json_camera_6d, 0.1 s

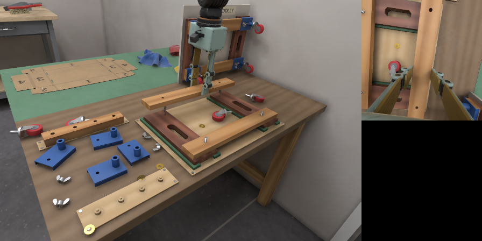R 79 -145 939, -9 84 54, -61 -48 63, 57. Base. Camera 1297, 7 -84 -54
{"arm": {"position": [0.079, -0.145, 0.939], "rotation": [-0.786, 0.275, -0.554, -0.612, -0.476, 0.631], "gripper": 0.057}, "base": [0.000, 0.000, 0.000]}

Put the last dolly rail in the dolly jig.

{"arm": {"position": [0.089, -0.141, 0.944], "rotation": [-0.784, 0.289, -0.549, -0.616, -0.463, 0.636], "gripper": 0.045}, "base": [0.000, 0.000, 0.000]}
